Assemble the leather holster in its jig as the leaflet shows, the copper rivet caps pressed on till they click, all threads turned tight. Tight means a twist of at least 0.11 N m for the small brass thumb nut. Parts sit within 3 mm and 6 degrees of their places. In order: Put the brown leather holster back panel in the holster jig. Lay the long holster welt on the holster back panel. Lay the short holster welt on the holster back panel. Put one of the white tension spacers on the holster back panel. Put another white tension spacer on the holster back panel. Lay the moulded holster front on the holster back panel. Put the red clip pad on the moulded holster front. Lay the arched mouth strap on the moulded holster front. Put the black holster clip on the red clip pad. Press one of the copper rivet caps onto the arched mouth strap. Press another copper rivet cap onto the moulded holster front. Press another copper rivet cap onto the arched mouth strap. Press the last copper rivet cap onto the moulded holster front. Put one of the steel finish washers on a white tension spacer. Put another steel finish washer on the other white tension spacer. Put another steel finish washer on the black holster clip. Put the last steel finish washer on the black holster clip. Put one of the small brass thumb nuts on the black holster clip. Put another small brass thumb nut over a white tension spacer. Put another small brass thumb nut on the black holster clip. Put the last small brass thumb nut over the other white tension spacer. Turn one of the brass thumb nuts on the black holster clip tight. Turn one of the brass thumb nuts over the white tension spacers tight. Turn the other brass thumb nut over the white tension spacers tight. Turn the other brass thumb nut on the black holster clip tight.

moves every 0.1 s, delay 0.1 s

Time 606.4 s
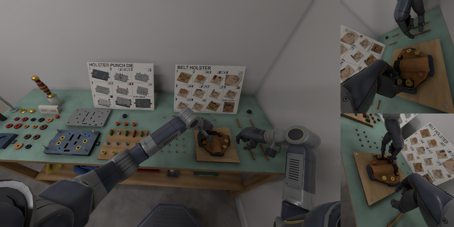C548 R587647329499600500443500582011t515528624i515565625m507543574r490540566l478539559e586632245 L543652344500600499413500451005t515468624i515438625m506457574r490460566l479461559e455623294 E503548

L499500500500551500500i503516494m500500497l501500497
L499499499499551500500i503516494m500500497r500500497l501500497
L499499497499547500500t498488496i502515495m500500497r500500497
L499499497500543500500t497486495i503517494m500500497l500500498
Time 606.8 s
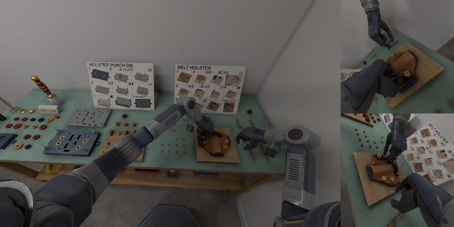C548 R587647329500600500443500582011t515528624i515565625m507543574r490540566l478539559e586632244 L543652345499600500403499524002t519465623i516439625m506456570r491460562l480461555e459612303 E503548

L499499498500527499500t496486495m500500497r500500497l500500498
L498499497499510499500t499488496i503515495m500500497l500500498
Lt500490497i502513496m500500497r499499497l500499498
Lt500491497i502512496m500500497
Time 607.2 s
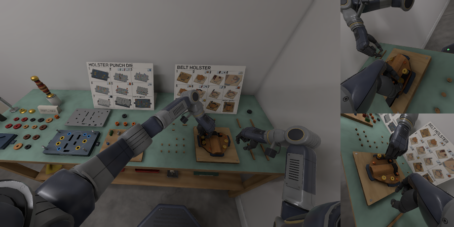C548 R586647328499600500443500582011t515528624i515565625m507543574r490540566l478539559e585632244 L543652345501600500416501554001t516464623i516440625m507456566r491460559l479461553e468602308 E503548

L497499497500500501500t500494498i502509497
L497499497500499501500t500498499i501504499m500500501r500500501
L497500497500496501500t500501500i500500499r501501501l500501501
L497500497500481501500t500502500i500499500
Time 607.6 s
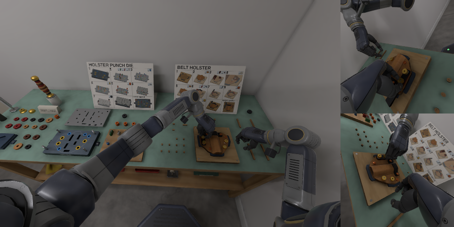C548 R586647328499600500443500582011t515528624i515565625m507543574r490540566l478539559e585632244 L543652345500600500415500553002t515465623i515439625m507456565r490459558l479460552e468602308 E503548

L497500498500465501500t500502500i500498500
L497500498500455500500
L499499498500450500500
L500499499501450499500i500503499m500500509r499500508l500500507
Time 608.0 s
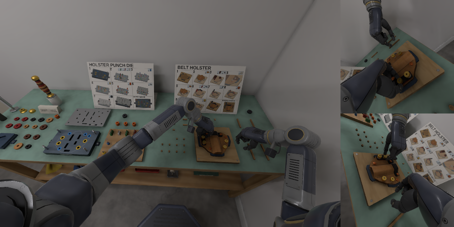C548 R587647329499600500443500582011t515528624i515565625m507543574r490540566l478539559e586632244 L542652344499600499400499500006t515467623i515436625m507456566r491460558l479461553e458613303 E503548

L500499500501451499500t501493499i501510498m500500507r499499506l500500505
L500499499500463500500t501486496i502515495m500500501r499498501l500499501
L500499498500501500500t502484495i502515495r500500497l501499497
L500499498501535500500t504483494r500500497
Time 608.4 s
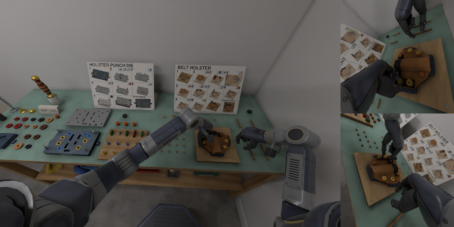C548 R587647329499600500443500582011t515528624i515565625m507543574r490540566l478539559e586632245 L543652344500600499416499446002t513466623i516440624m507456570r490459563l478460557e455622295 E503548

L500499499500548500500t505484495m500500497r500500497l501499498
L500499498500550500500t502487496i502512496l500500498
L500499497500548500500t499495499i501505499m500500499r500500499l500500499
L500500496499545500500t496501500i500500499m500500502r500500502l500501501
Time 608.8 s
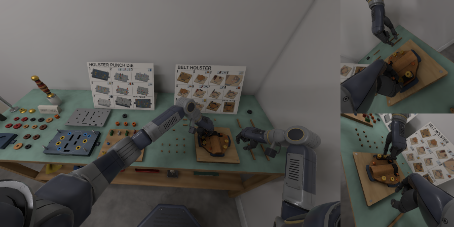C548 R587647328500600500443500582011t515528624i515565625m507543574r490540566l478539559e586631244 L543652345499600501401499513001t518464623i516440625m507456567r490459559l479460554e457614302 E503548

L499499494499531499500t498505500i500499499
L497499496500496499500i500499500
L497500498500467500500
L497500499500455500500
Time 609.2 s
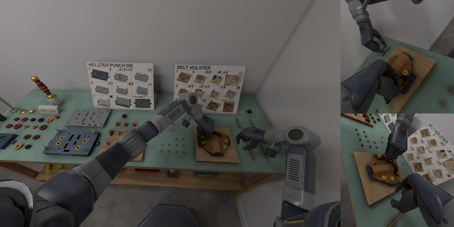C548 R586647329499600500443500582011t515528624i515565625m507543574r490540566l478539559e585632244 L542652344500600500405500531005t514467623i515437625m507456569r490459561l479461555e463607307 E503548

L499499499500451500500t501501501i500498500m499500505r500500505l500500505
L500499499500449500500t501499500i500503499r500500504l500500504e493526475
L500499499500449500500t501491498i501510497m500500501r500500501l500500501
L500498499500473499500t502484495i502516495m500500497r500500497l501500497
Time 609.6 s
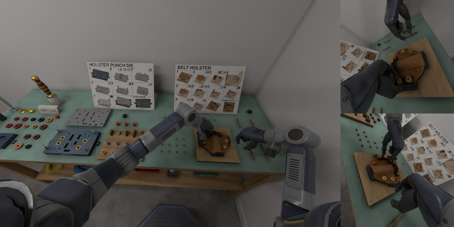C548 R587647329499600500443500582011t515528624i515565625m507543574r490540566l478539559e586632244 L543652344500600499409499458005t515468623i516438624m506457573r490459565l478461559e455620297 E503548

L500499499500514500500i502514495
L500499500500541501500t504484495m500500497r500500497l501499498
L499499499500550500500m500500497r500500497l501499498
L499499498500551499500i502514495m500500497l500499498
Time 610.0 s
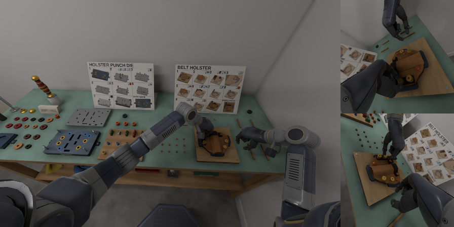C548 R587647329500600500443500582011t515528624i515565625m507543574r490540566l478539559e586632244 L543652345499600500402499482001t516465623i516440624m506456569r490460561l479460555e456619298 E503548

L500499497500548499500t499487495m500500497r500500497l500500498
L500499495499545500500
L498499493499531500500t500491497m500500497r500499497l500499498
L497499494499513500500m500500497
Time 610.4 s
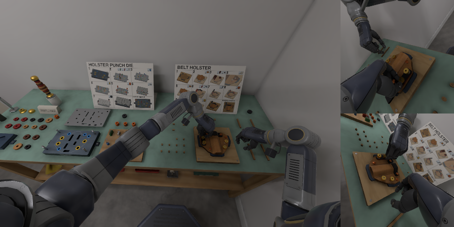C548 R587647328499600500443500582011t515528624i515565625m507543574r490540566l478539559e585632244 L543652345500600500413500549000t516462622i516440624m507456566r490460558l479460553e465605307 E503548

Lm500499498
Li502513495m500499498r499499499l500499499
Lt501491497i502512496m500499499
L496500496500500501500t501496499i501505499r500499500
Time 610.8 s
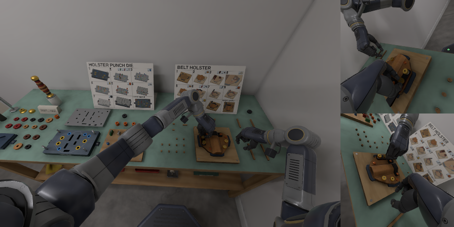C548 R586647328499600500443500582011t515528624i515565625m507543574r490540566l478539559e585632244 L543652345501600500415501553000t515463623i516440624m507455563r490458556l478458551e468602308 E503548

L496500496500498501500t500501500i500499500m500501501r501501500l500501501
L496501496500485501500t500502500i500499500
L497501497500467501500i500499500
L497501498500456501500
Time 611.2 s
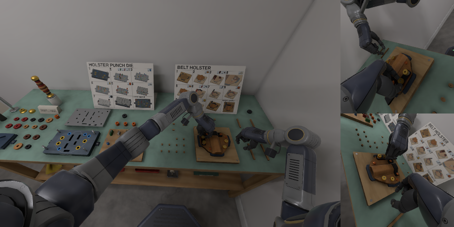C548 R586647328499600500443500582011t515528624i515565625m507543574r490540566l478539559e585632244 L543652345500600500408500539003t514465623i515438625m507456563r491459557l478459552e465605307 E503548

L498501498500451500500t501500500
L499500498500449500500i500502499m500500510r499501509l501502507
L500499499500450500500t501492498i501510497m500500508r499500507l501502506
L500499500500457499500t502485496i502516495m500500503r499499502l501500502
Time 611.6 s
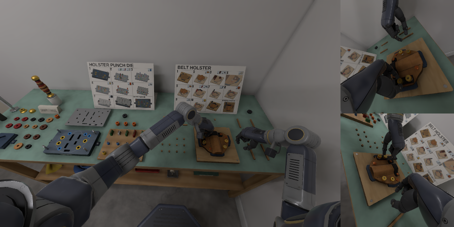C548 R587647329499600500443500582011t515528624i515565625m507543574r490540566l478539559e586632244 L543652344499600499406499467004t514466623i515437624m507457569r490460561l479461556e455619298 E503548

L500499499501492499500t502484495m500500497r500500497l501499498
L500499498501530500500t505483494i502512496r500500497
L499500499500547501500i502513496m500500497r500499497l500500498
L499500499500549500500t504485495i502512496r500500498
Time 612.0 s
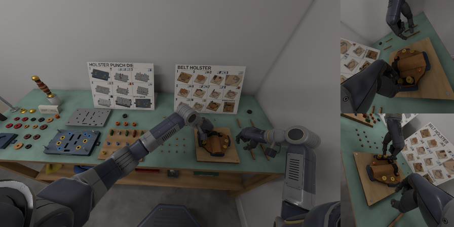C548 R587647329500600500443500582011t515528624i515565625m507543574r490540566l478539559e586632245 L543652345499600500404499472001t515464623i516440624m507457568r490459560l479460555e455621297 E503548

L500499497500548499500t499493498i501507498m500500499r500500499
L500499496500546500500t496501500i500501499m500500502r500501501l500500501
L500500495499537500500t496503500i500499499m500500502
L498500496499504500500t498504501r500500501
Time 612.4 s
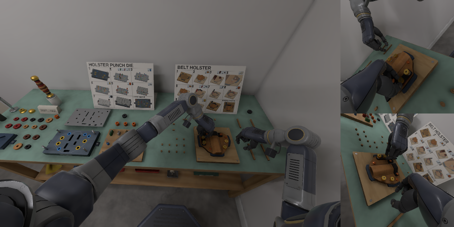C548 R587647328499600500443500582011t515528624i515565625m507543574r490540566l478539559e585632244 L543652344499600500409499541002t514464623i515438625m507457568r490460560l478460555e462608306 E503548

L497499498500471500500t500502500
L496499499500456500500e469531483
L499499499500451499500e480532476
L500499499501449500500t502498500i500499500m499500506r500500506l501501504
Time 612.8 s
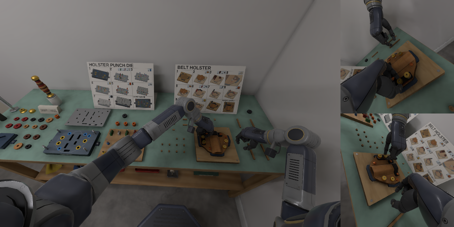C548 R587647329500600500443500582011t515528624i515565625m507543574r490540566l478539559e586632244 L543652344499600500400499500005t514467623i515437624m507456568r490460560l478460555e458613303 E503548

L500499499500449500500t502491498i501506499m499500503r500500503l501501503
L500498499500466499500t503485496i502513497m500499499r500499499l500500499
L500499499501507500500t503485495i502513496m500500497r500500497l501500497
L500500499500539501500t504484495i502513496m500500497r500500497
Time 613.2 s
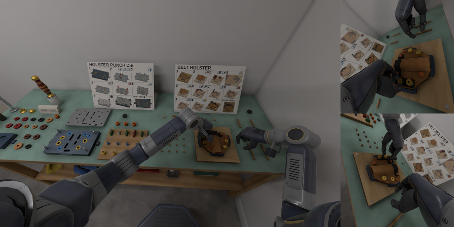C548 R587647329499600500443500582011t515528624i515565625m507543574r490540566l478539559e586632245 L542652344500600500415500447002t513465623i516439624m506456570r490459562l479461556e455623294 E503548

L500500499500551500500t504487496i502511496m500500497r500500497l501499498
L500499498500552500500t502485495i502513495m500500497l500500498
L500499497500548500500t500488496i502511496m500500497r500499497l500500498
L500500496499545500500t497487496i502513496m500500497l500499498
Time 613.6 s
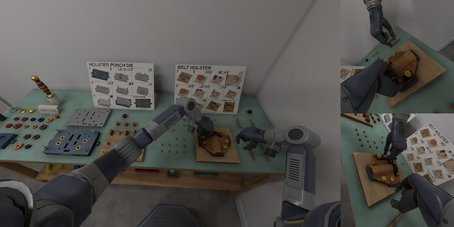C548 R587647328500600500443500582011t515528624i515565625m507543574r490540566l478539559e586631244 L543652345499600501402499518000t517462623i516439624m507456567r490459559l479460554e458613303 E503548

L499499494499533500500t500490496i502514495m500500497
L498498493499515499500m500499498r499499498l500499499
Li502513496l500499499
Li502512496m500499499r500499499
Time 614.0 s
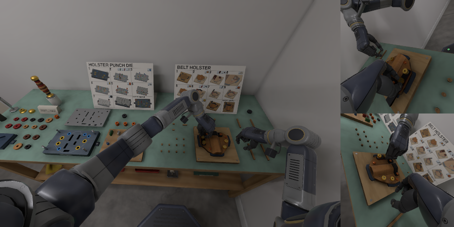C548 R586647328499600500443500582011t515528624i515565625m507543574r490540566l478539559e585632244 L543652345501600500415501553000t514463623i516440624m507456563r490458557l479459552e467602308 E503548

Lt501490496i502511496
L497501496t501495498i501506498
L497501496500499501500t500501500i500500499m500500501
L497501496500497501500t500502500i500499500r499500500
L497500496500496501500t500502500i500498500
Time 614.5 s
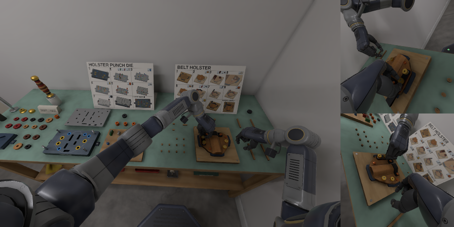C548 R586647328499600500443500582011t515528624i515565625m507543574r490540566l478539559e585632244 L543652345501600500415501553002t514464623i516439624m507455563r490458556l478458551e467603308 E503548

L497501496500486501500t501502500i500498500
L498501497500472501500
L499501498500462500500t502500500i500499500
L499500498500457500500
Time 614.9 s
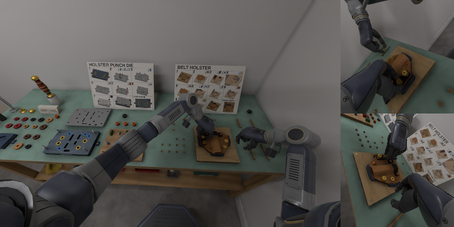C548 R587647329499600500443500582011t515528624i515565625m507543574r490540566l478539559e586632244 L543652344499600500405499532007t513467623i515436624m507455564r490458556l478458551e462609305 E503548

L499499498500455500500i500502500
L500499499500455500500t500502500i500502500m500501501r500501501l500501501
L500499499501462499500
L500499499501473500500
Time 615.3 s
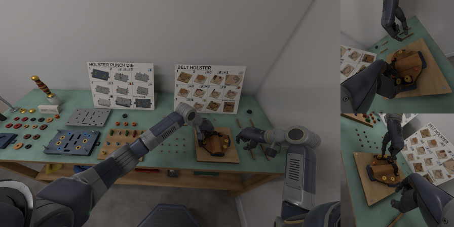C548 R587647329499600500443500582011t515528624i515565625m507543574r490540566l478539559e586632245 L543652344500600499406499466007t514468623i515436624m507455564r490458556l478459551e455621296 E503548

L499499499500485500500
L499499499500494500500r500500501l501500501
L499500499t501502501i500498501m500500505r500500502l500500503
Lt501503501r500499504
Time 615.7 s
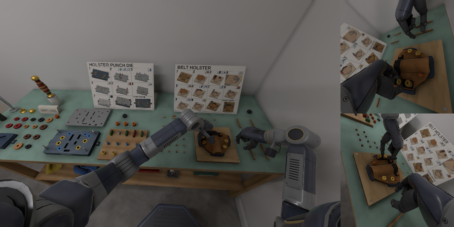C548 R587647329499600500443500582011t515528624i515565625m507543574r490540566l478539559e586631245 L543652344500600500419500442007t514469623i516437624m507456564r490459557l478459552e455623293 E503548

Li500498501m500500503r500500504l500500503
Lt500502500i499498500m500500502l500500503
Lm500500502r500500502
Lt500501500r500500502
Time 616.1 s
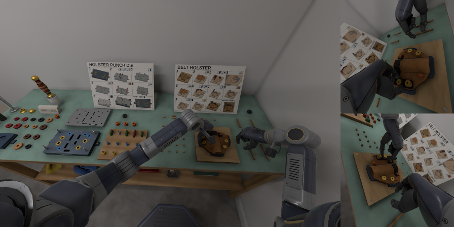C548 R587647329499600500443500582011t515528624i515565625m507543574r490540566l478539559e586632245 L543652344500600500419500442012t515472624i515434625m507456569r490459562l478460557e456623293 E503548

Lm499500505r500501504l501501503
Lt500496500i500505500
L499499500
Li501505500
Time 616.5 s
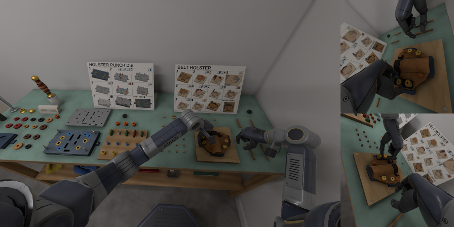C548 R587647329499600500443500582011t515528624i515565625m507543574r490540566l478539559e586632245 L543652344500600500419500442010t515471624i515435625m506457574r490460566l478461560e456623293 E503548

Lt500499500l501500500
Lt501493499i501508498m500500498r500500498l501500498
Lt501486496i502514495m500500497r500500497
Lt502483494i503517493m500500497l501500497
Lt501486495i502514495m500500497r500500497
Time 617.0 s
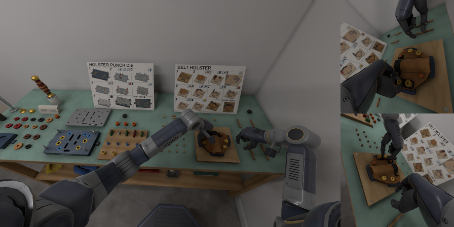C548 R587647329499600500443500582011t515528624i515565625m507543574r490540566l478539559e586631245 L543652344500600500419500442003t515467624i516440625m506456572r490460564l479461558e456623293 E503548

Lt501487496m500500497r500500497l501500497
Li502513496m500500497r500500497
L499499499500510500500m500500497r500500497l500500498
L499500499500525500500t501488496i502512496m500500497r500499497l500500498
L499500499500534500500t500491498i502510497m500500497l500500498
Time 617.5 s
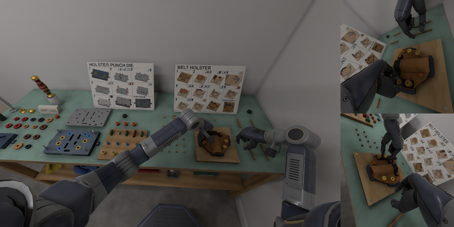C548 R587647329499600500443500582011t515528624i515565625m507543574r490540566l478539559e586632245 L543652344500600500415500447004t516467624i516440625m506456568r490460560l479460555e455623294 E503548

L499500499500536500500t498493498i501508497m500500497r500499498l500499498
L499500498500536500500t496494499i501507498m500500497r500499498
L499500498500536500500t496495499i501507498m500499498
L498499498500527499500t499496499i501506498r500498499l500499500
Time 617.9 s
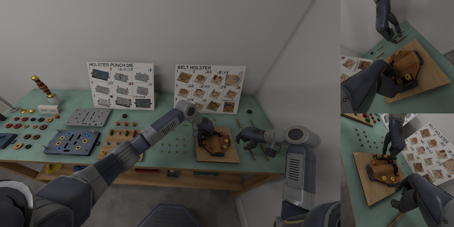C548 R587647329500600500443500582011t515528624i515565625m507543574r490540566l478539559e586631244 L543652344499600500400499497004t516467624i515439625m506456565r490459557l479460552e457616301 E503548

L499499499500512499500m500500501r500499500
Lt499498499i501504499m500501502r500500502l500500501
Lm500501503l501501502
L498499499500500500500t498495499i501506499
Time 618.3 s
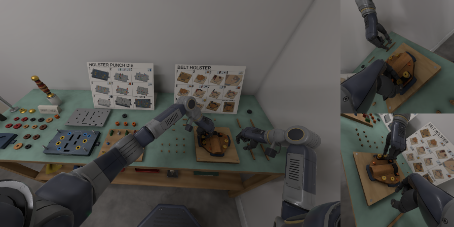C548 R587647329499600500443500582011t515528624i515565625m507543574r490540566l478539559e586632244 L543652344500600500402500522005t516468624i516439625m506456565r490458558l478459553e460612304 E503548

Lt498494498i501508498m500499500l501500500
Lt499494498m500499499r499499499
Lt500498499i501504499m500500499r500500499l500500499
L499499499500498500500t500501500i500499500m500501501r500501500l500500501
L499499499500488500500t500502500i500498500r500500501l500500501
L498499499500473500500t500503500i500497500
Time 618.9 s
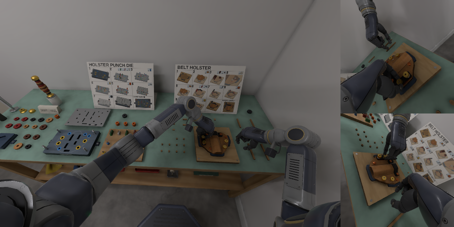C548 R587647329499600500443500582011t515528624i515565625m507543574r490540566l478539559e586632244 L543652344500600500402500520005t516468624i516439626m506456566r490458558l479460553e459612304 E503548

L498499499500464500500
L499499499500462500500t500501501i500501500m500500503r500501502l500501502
L500499499500462500500t500498500i500504499m500500508r500502507l500502505
L500499499500462500500t500492498i501510497m500500505r500501505l501501504
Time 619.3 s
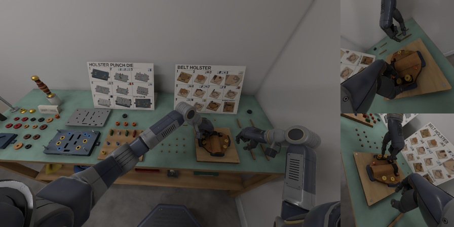C548 R587647329499600500443500582011t515528624i515565625m507543574r490540566l478539559e586632245 L543652344500600499404500472009t516470624i516436626m506457567r490458560l478460555e455620297 E503548

L500499499501485500500t500488497i501512496m500499500r500499500l501500500
L499499499501521500500t501489497i502511497m500500497r500500497l501499497
L499500499500543500500i502511497m500500497r500500497
L499500499500549500500t500488496i502514495m500500497r500500497l500500498
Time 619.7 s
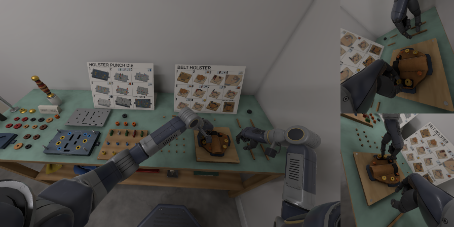C548 R587647329499600500443500582011t515528624i515565625m507543574r490540566l478539559e586632245 L543652344500600500410500457004t516467624i516439625m506456571r490459563l479461557e455622295 E503548

L499500499500549500500t498487496i502516495m500500497l500500498
L499499500499548500500t498486495i503516494m500500497r500500497l500500498
L499499499499545500500t497487496m500500497l500499498
L499498498500530499500t496489496i502513495m500500497r500499498l500499498
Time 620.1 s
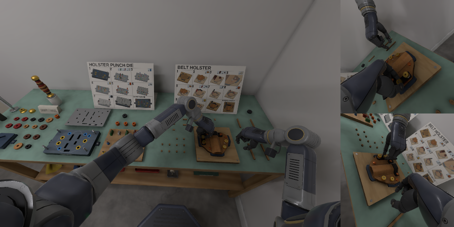C548 R587647329500600500443500582011t515528624i515565625m507543574r490540566l478539559e586632245 L543652344499600500404499529003t518466623i516440625m507456567r490459559l479460554e461610306 E503548

L499498498500512499500t495490497r499499498
Li502511496m500499498l500499499
Lt496491497r500499499l500499499
Lt496491497
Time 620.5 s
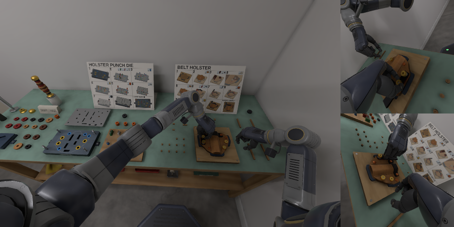C548 R587647329500600500443500582011t515528624i515565625m507543574r490540566l478539559e586632244 L543652344500600500416500554004t518467624i516440625m507456564r490458557l478459552e467603308 E503548

Li502511497r500499499
hold
L499498498t496492498
Lt495493498i502509497
Lt495494498i501507497
Lt496496498i501505498
Lt497497499i500502500m500500501r500500501l501500501
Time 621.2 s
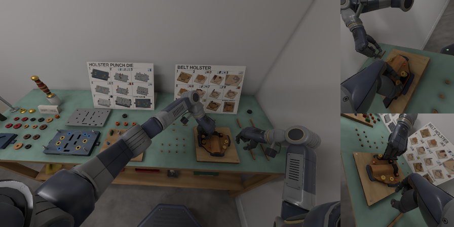C548 R587647329499600500443500582011t515528624i515565625m507543574r490540566l478539559e586632244 L543652343500600500416500554003t516467624i516442624m507455563r490457556l478458551e467603308 E503548

Lt498498500i500501500l500500501
L500498500500499500500t500499500i500501500m499500500r500500499l499500500
L499499500500491500500t500501500i500499500m500500499r500500499l500500499
L499500500501473500500t500502500i500498500e475522492
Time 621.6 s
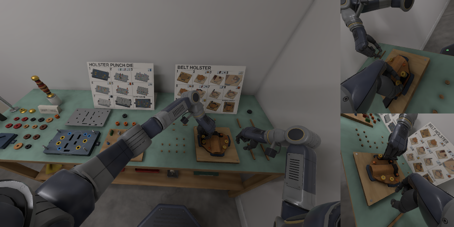C548 R587647329499600500443500582011t515528624i515565625m507543574r490540566l478539559e586632245 L543652344500600500414500552005t516468624i516441625m506455563r490458556l477458551e467603308 E503548

L498500500500459500500
L498499499500453500500
L499499498500452500500t499498500i499499500m500501509r500502507l501502507
L499499498500451499500t500495499i500504499m499501511r500502510l501503508
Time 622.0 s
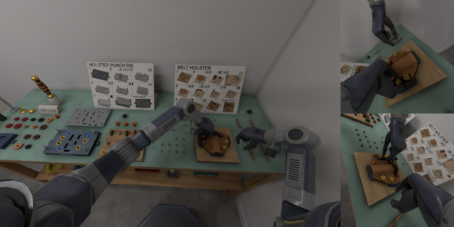C548 R587647329499600500443500582011t515528624i515565625m507543574r490540566l478539559e586632244 L543652344499600500400499492008t516470624i516437625m507455563r490458556l478458551e456615302 E503548

L499499499500451500500t500489497i501510497m499500507r500501506l501501505
L499499500500477500500t502484495i503517495m500499498r500499499l500499499
L499500500501518500500t502485495i503517494m500500497r500500497l501500497
L498500501501542500500m500500497r500500497l500500498
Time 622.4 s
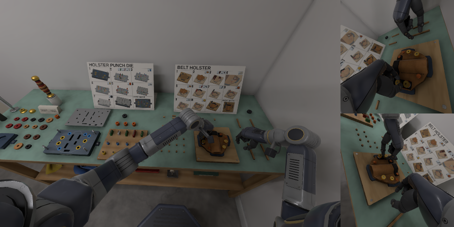C548 R587647329499600500443500582011t515528624i515565625m507543574r490540566l478539559e585632245 L543652343500600499413500450001t515465623i517441625m506456570r490459562l479460556e454622295 E503548

L497499502500549500500t501488496i501511496m500500497r500500497l500499498
L498499502500550500500t499491497i500508497l500499498
L499499501500548500500t497493498i500507498m500500497r500499497l500499498
L499499501499545499500t495495498i501506498m500500497l500499498
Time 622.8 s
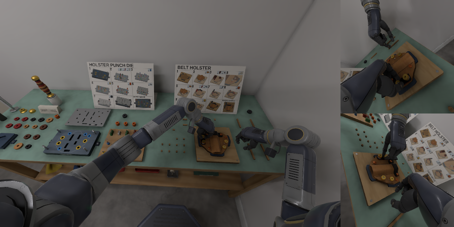C548 R587647329500600500443500582011t515528624i515565625m507543574r490540566l478539559e586632245 L543652343499600500402499520000t520463623i516441624m506456566r490459559l479459554e457613304 E503548

L499498502499531498500t494496499i501505499r500499498l500499498
Lt495498499i500503499m500499498
Lt495500500r499499499
Lt495501501i500501500m500500501r499499500l500501501
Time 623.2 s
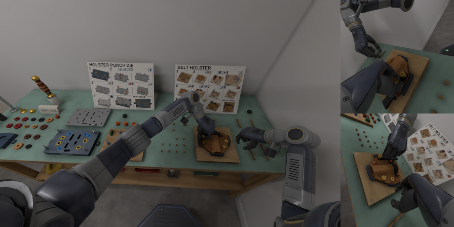C548 R587647329499600500443500582011t515528624i515565625m507543574r490540566l478539559e586632245 L543652343500600499415500553000t521462623i516442624m506455563r490458557l478458552e467603309 E503548

Li500501500m500500502r500500501
Lt494503501i500499500r500500502
L500499501501499500500t494507501i499496501m500499504r500503503l500500502
L500499502501497499500t494510501i499493501m500500505r500501505l501501505
L500499503500495499500t494510501i499493501m500501504r500501504l501501503
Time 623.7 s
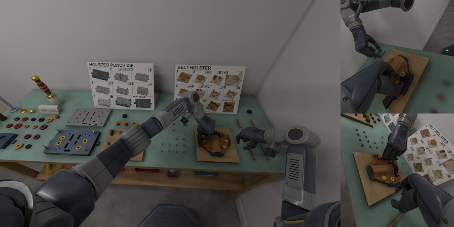C548 R587647329499600500443500582011t515528624i515565625m507543574r490540566l478539559e586632245 L543652343499600500415499553001t521464624i516440625m506455566r490459559l478459553e467603309 E503548

L499499502500481500500t497506500m500500503l500501502
L499499501500462500500t499502500i500498500m500500502r500500502l500500502
L498499499500452500500m500500502r500500502
L499498498500450500500m500500502r500500502e477526482
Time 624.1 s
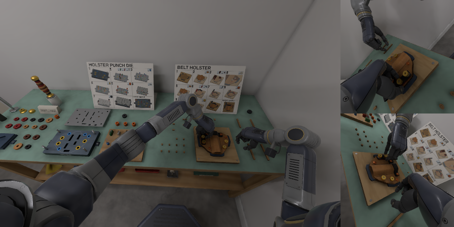C548 R587647329499600500443500582011t515528624i515565625m507543574r490540566l478539559e585632244 L543652345499600500403499523014t515473624i515433626m507455571r490460563l478460557e459610305 E503548

L500498499500451499500r500500502l500500501
L501499499500452499500m500500502
L500499499500465500500
L500499499501485500500m500501501l501501501
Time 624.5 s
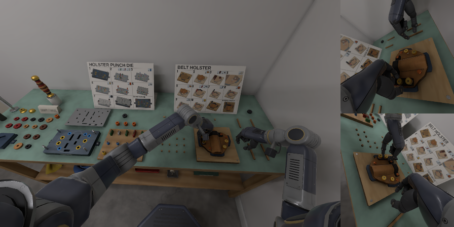C548 R587647329499600500443500582011t515528624i515565625m507543574r490540566l478539559e586631245 L543652345500600499413500450014t515473624i515433626m507455573r490460566l478460559e453620297 E503548

hold
L499500499500500500500
hold
hold
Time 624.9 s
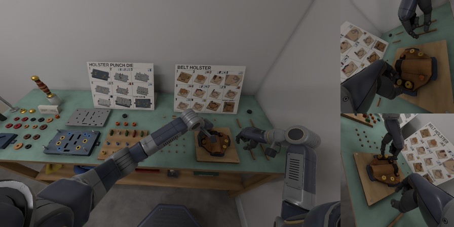C548 R587647329499600500443500582011t515528624i515565625m507543574r490540566l478539559e586631245 L543652345501600500421501439013t515473624i515434626m507456574r490460566l479461560e454621296 E503548

hold
hold
L498500499i499499499
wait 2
L499500500
hold
Lt500499500i500497501
Lt500495500i500502501
L499500500t500495500
Li500504500
